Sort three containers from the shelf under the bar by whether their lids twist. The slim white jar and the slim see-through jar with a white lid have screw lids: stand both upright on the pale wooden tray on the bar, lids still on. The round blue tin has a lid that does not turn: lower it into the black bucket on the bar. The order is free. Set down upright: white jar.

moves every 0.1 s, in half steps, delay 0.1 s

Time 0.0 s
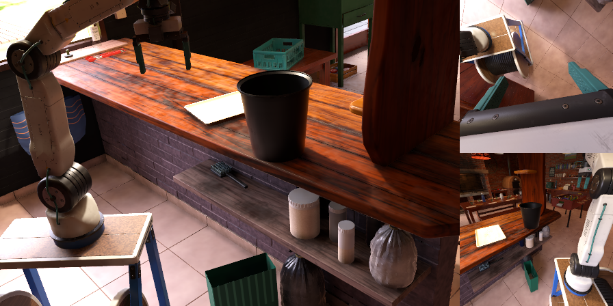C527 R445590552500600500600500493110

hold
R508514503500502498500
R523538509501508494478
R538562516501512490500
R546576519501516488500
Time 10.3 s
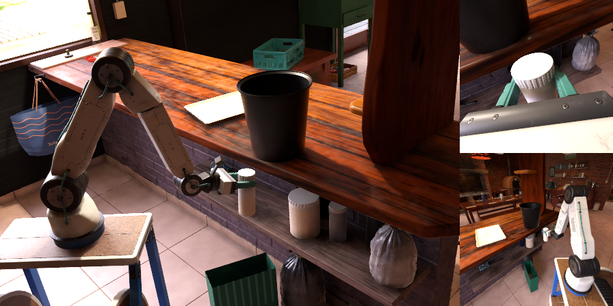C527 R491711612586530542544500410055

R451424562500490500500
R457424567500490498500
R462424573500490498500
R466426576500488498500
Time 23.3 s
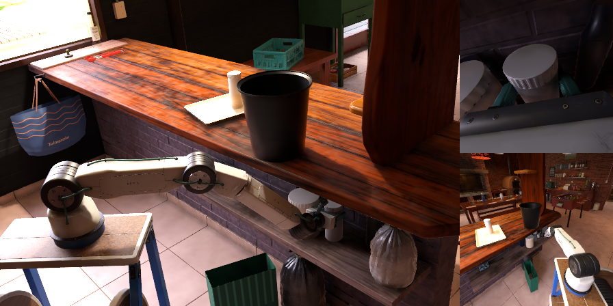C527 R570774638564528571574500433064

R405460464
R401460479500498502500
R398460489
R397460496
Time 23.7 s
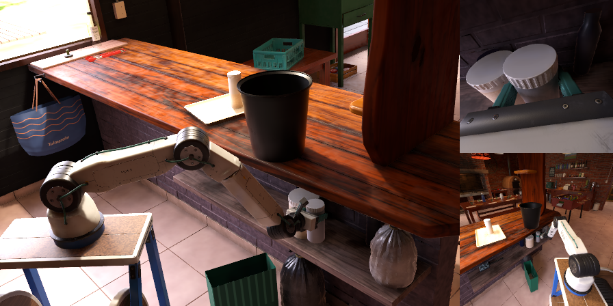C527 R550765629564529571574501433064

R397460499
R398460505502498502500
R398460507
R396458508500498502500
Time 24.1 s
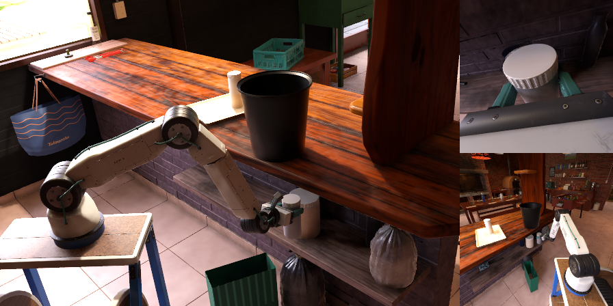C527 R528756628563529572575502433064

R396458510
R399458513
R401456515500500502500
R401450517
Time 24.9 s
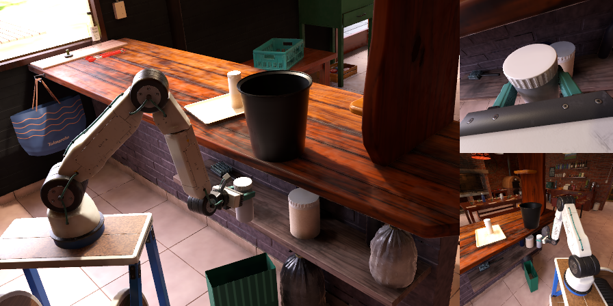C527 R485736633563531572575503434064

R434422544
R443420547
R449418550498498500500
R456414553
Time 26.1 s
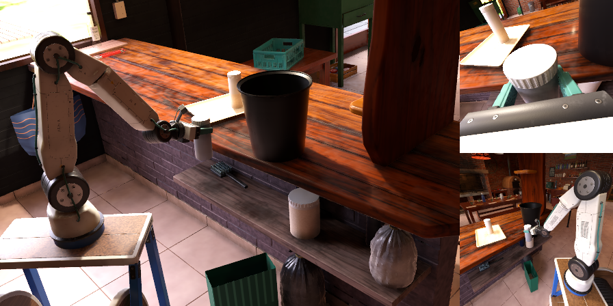C527 R452682667562533571575501434064

R494444593
R503456598502494500500
R512466603504494498500
R518476605504494498500
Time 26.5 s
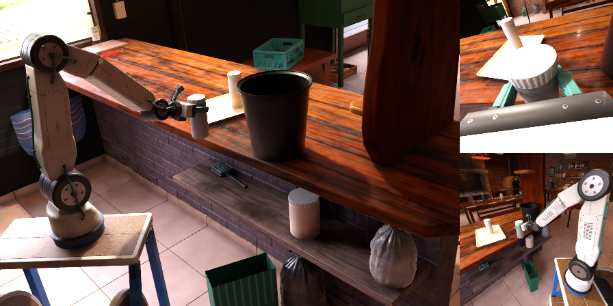C527 R450669687560532574578501437064

R518484607502494498500
R520488606502494498500
R522492606
R524494606502496498500
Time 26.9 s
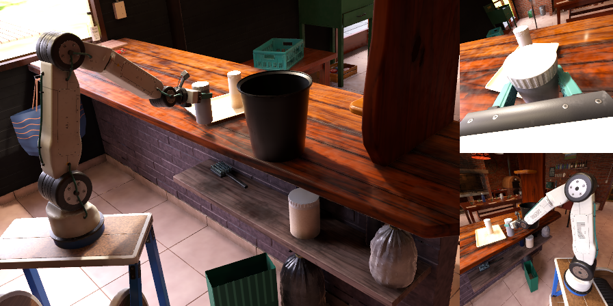C527 R453665711557530577580501440064

R524498606502494498500
R526504606
R526510604500496498500
R525518598
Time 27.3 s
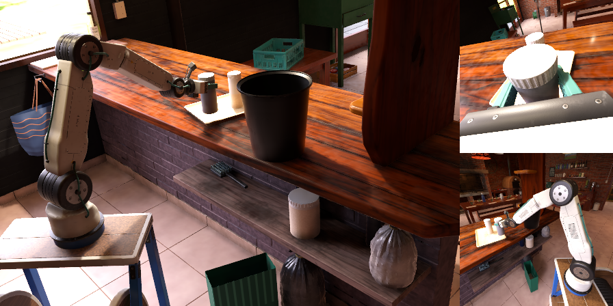C527 R458664735555529579582501443064

R522522588500498498500
R520526570
R516528555502498500500
R512532533
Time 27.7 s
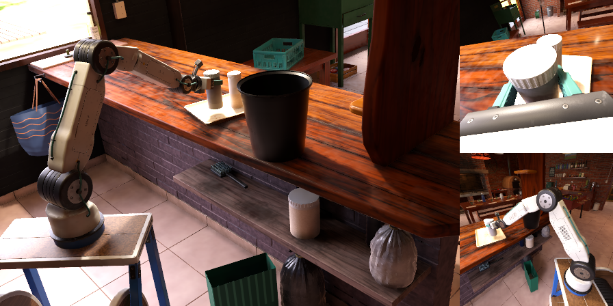C527 R462669754554529579583500444064

R508534515
R503530506
R500526502
R500516498498500500500
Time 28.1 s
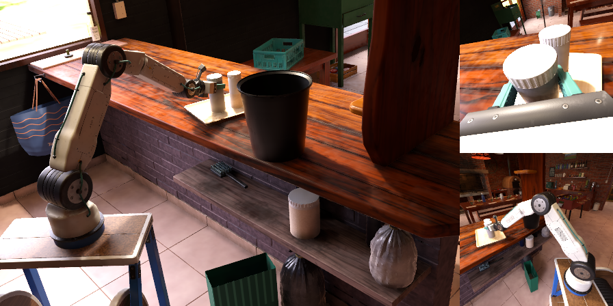C527 R464676759553528580583500445064

hold
hold
R500504498498500500532
hold
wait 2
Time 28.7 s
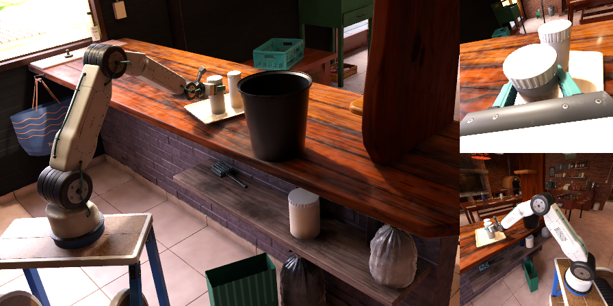C527 R464677759553528580583500445064

hold
hold
R500498496
R485494477
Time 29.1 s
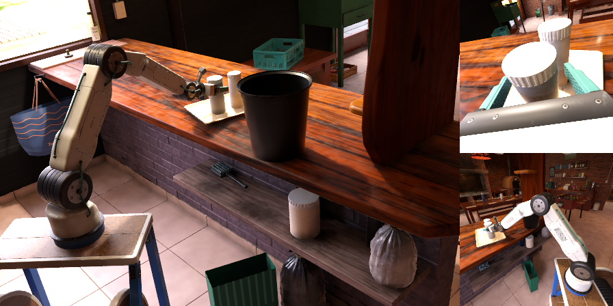C527 R464678759553529580583500445096

R469490455
R454488435500502498500
R449494421
R446508415500502498500
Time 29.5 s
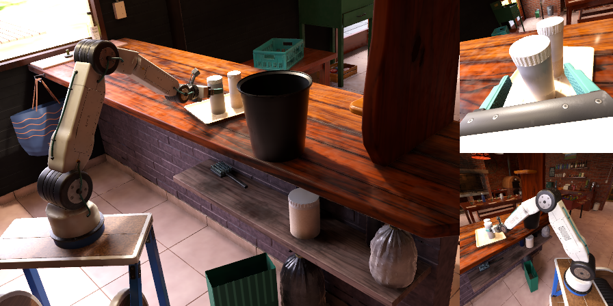C527 R456676748554528579583499444096

R450526413500504496500
R452536413500506496500
R454542415500506496500
R456546414499508494500
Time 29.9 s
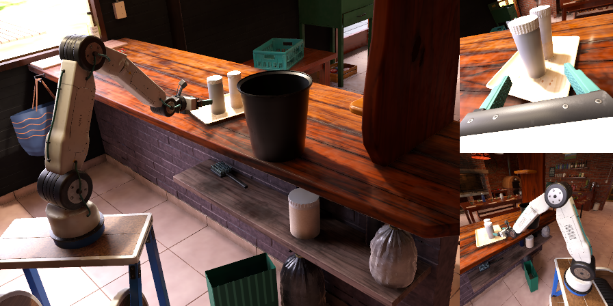C527 R446682728557527578581497441096

R458550414499508494500
R458552416499508494500
R461554418499510494500
R465560421497512494500
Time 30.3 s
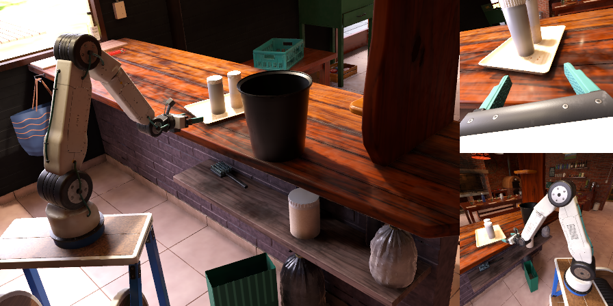C527 R437693709563524574577493437096

R473568425497512492500
R486580433497514490500
R500588444497516490500
R517594458497520490500
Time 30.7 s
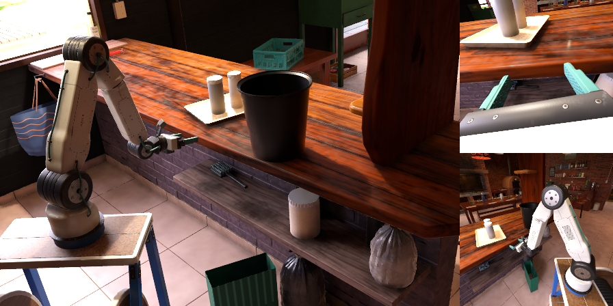C527 R432709693571522567570488429096

R535594470499522488500
R553588486502524486500
R566580499504526485500
R574572510506528485500
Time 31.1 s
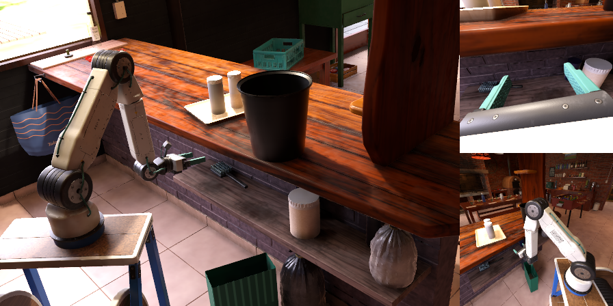C527 R442728688583514554555482419096

R578564515508528483500
R581562519510528483500
R583560521510528483500
R583558521512528483500
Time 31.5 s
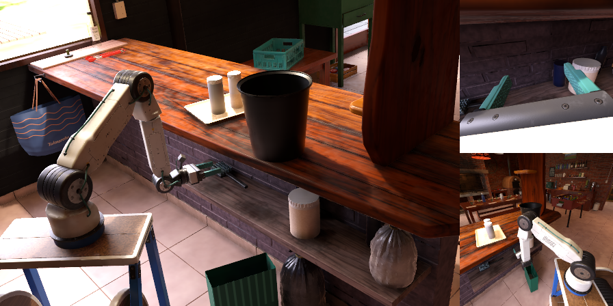C527 R459743692594500535535482408096

R583556521512528481500
R583556521512528483500
R583556521512530483500
R583556521512530485500
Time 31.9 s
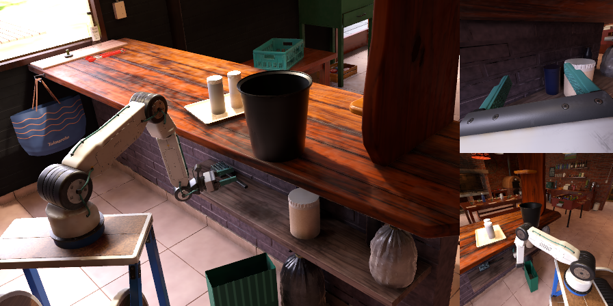C527 R477756696598484513511488401096

R583556519513528487500
R586554516513528492500
R588554512514528498500
R589550508513524511500
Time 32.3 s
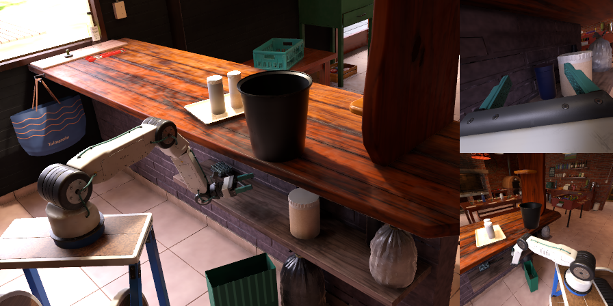C527 R496769700596475489488497401096

R591548504512518521500
R580536499509512527500
R568532494508506531500
R558524494507502527500
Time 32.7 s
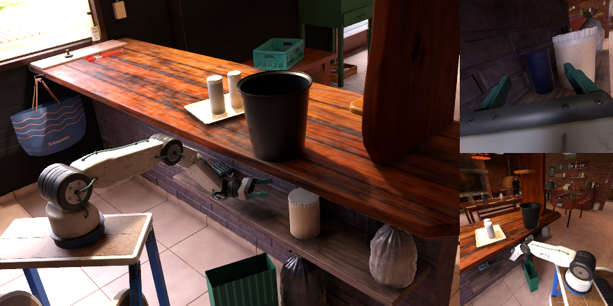C527 R513779700596492474474501403096

R545520493504500522500
R526512495
R510502499
R500500502500498502500
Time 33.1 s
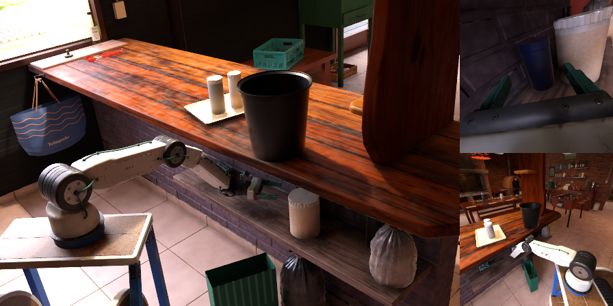C527 R521783699596504473473500404096

hold
hold
R527488489500498498500
R554476478500494496500
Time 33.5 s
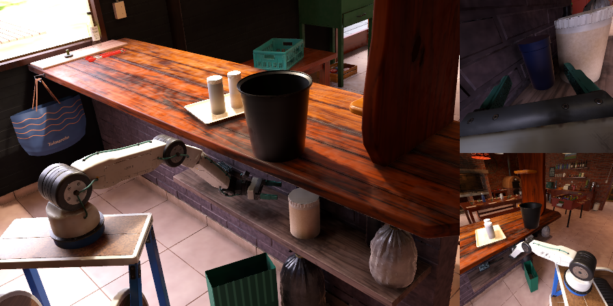C527 R522783699597505474474500403096

R568478474500492496500
R568486478500492496500
R564492481
R557496486
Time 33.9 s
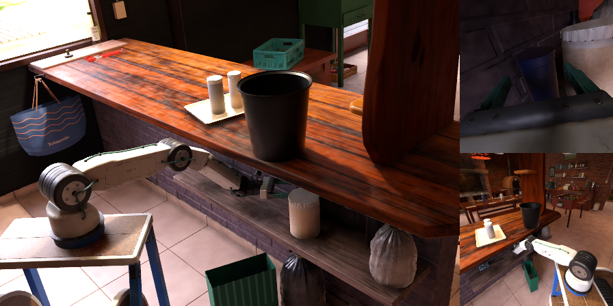C527 R537778694598502479479500402096

R551500488
R545500489
R537500492
R528500495
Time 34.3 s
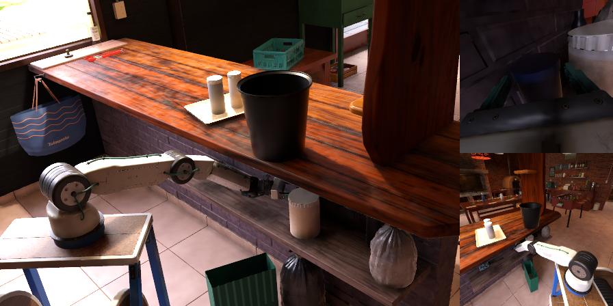C527 R548778691598502479479500402096

R520500496
R516498496
hold
R502500500
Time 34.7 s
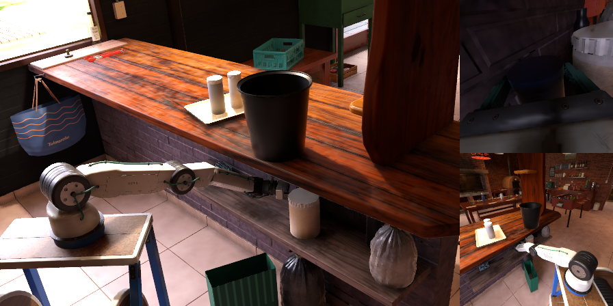C527 R552778691598502479479500402096

hold
R500500500500500500475
R500498500
hold
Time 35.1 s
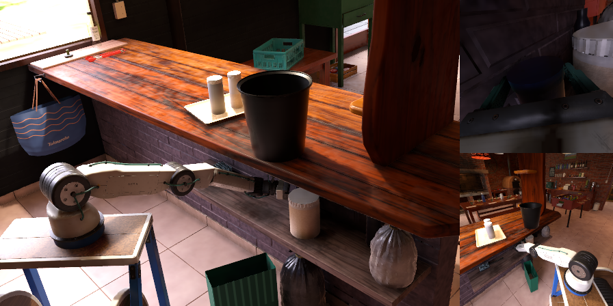C527 R552778691598502479479500402096

hold
hold
hold
hold
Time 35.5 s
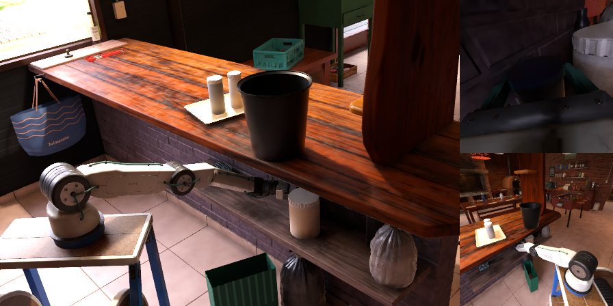C527 R552778690598502479479500402087

hold
hold
R498490500500500498500
R496480500
R496468502500500496500
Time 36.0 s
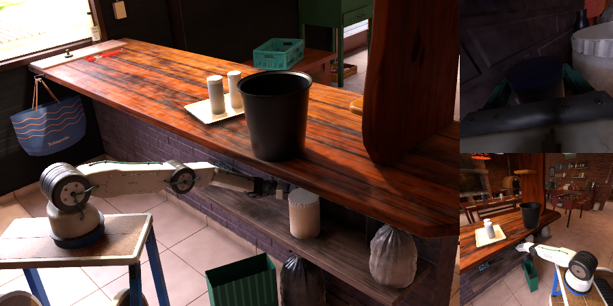C527 R552777690598501479479500402087

R494468503497500494500
R494478501
hold
hold
